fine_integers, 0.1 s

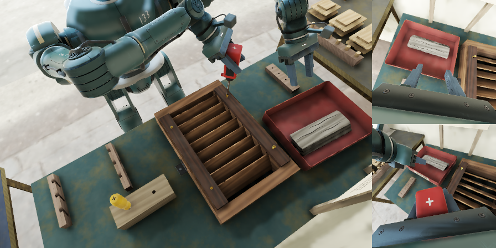R 343 246 251, 54 45 -71, 64 -76 0, 42. L 461 414 189, 57 0 -82, 0 -100 0, 56. Base. Camera 695 -104 743, -46 19 -87, 51 86 -8
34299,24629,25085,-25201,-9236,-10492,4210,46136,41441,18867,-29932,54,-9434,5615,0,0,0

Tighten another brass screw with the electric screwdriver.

34304,24636,23694,-25291,-9293,-10390,3208,46238,41513,18838,-29944,50,-9425,5615,4,9,1
